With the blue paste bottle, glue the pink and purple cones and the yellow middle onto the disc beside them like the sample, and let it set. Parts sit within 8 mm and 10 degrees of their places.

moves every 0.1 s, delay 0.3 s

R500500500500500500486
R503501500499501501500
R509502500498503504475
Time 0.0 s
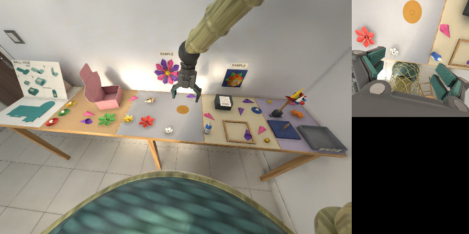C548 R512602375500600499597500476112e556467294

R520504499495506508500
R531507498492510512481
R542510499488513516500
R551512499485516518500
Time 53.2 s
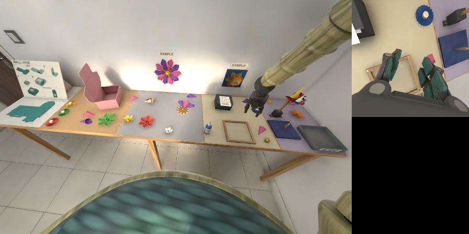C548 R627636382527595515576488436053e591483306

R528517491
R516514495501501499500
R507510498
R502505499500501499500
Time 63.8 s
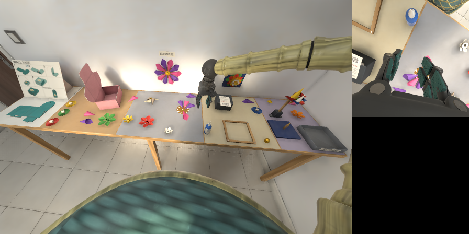C548 R542626390500600500400500492052e626523316

B500500505
B500500513
B500500523
R498500501 B500500532
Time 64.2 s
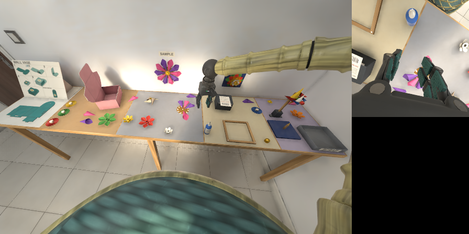C548 R542626390500600500400500492052e626523316

B500500541
R498500500 B500500549
B500500557
B500500563
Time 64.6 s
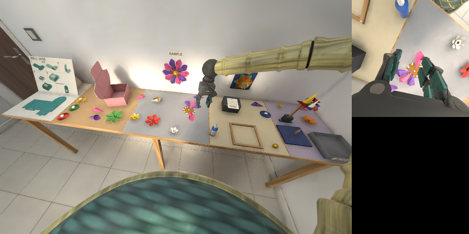C548 R542626390500600500400500492052e628523314

R499500500 B500500569
B500500573
R498500500 B500500577
B500500579
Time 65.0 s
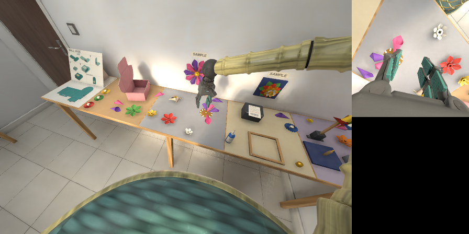C548 R541626390500600500400500492052e629523313

B500500581
B500500581
B500500580
B500500578
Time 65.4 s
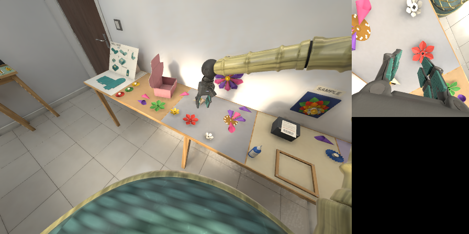C548 R541626390500600500400500492051e629523313

B500500575
B500500571
B500500566
B500500559
